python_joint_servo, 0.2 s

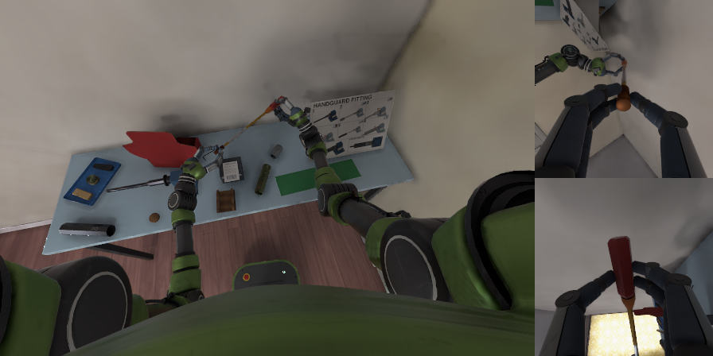R joints 6 28 46 143 -69 46, 785 -137 337, 78 62 -3, -2 -3 -100, 19, tips 0 -18 144, 12 18 146, -12 18 146. L joints 8 -11 99 122 -23 141, 581 131 319, 62 -78 4, 75 61 23, 8, tips 0 15 146, 12 -12 147, -12 -9 147. Torso joints 835. Base. Camera 99 -8 961, 46 -6 -88, -12 -99 0
right.servo_j([0.108, 0.492, 0.803, 2.502, -1.201, 0.809])
right.gripper.move(0.019)
right.move_thumb(0.000, -0.018, 0.144)
right.move_index(0.012, 0.018, 0.146)
right.move_middle(-0.012, 0.018, 0.146)
left.servo_j([0.135, -0.187, 1.732, 2.130, -0.400, 2.453])
left.gripper.move(0.008)
left.move_thumb(0.000, 0.015, 0.146)
left.move_index(0.012, -0.012, 0.147)
left.move_middle(-0.012, -0.009, 0.147)
torso.move(0.835)
base.move(0.000, 0.000, 0.000)

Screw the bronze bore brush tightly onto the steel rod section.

right.servo_j([0.107, 0.491, 0.804, 2.505, -1.197, 0.814])
right.gripper.move(0.004)
right.move_thumb(0.000, 0.009, 0.132)
right.move_index(0.012, -0.005, 0.136)
right.move_middle(-0.012, -0.008, 0.134)
left.servo_j([0.137, -0.173, 1.692, 2.303, -0.489, 2.178])
left.gripper.move(0.000)
left.move_thumb(0.000, 0.010, 0.143)
left.move_index(0.012, -0.007, 0.145)
left.move_middle(-0.012, -0.005, 0.145)
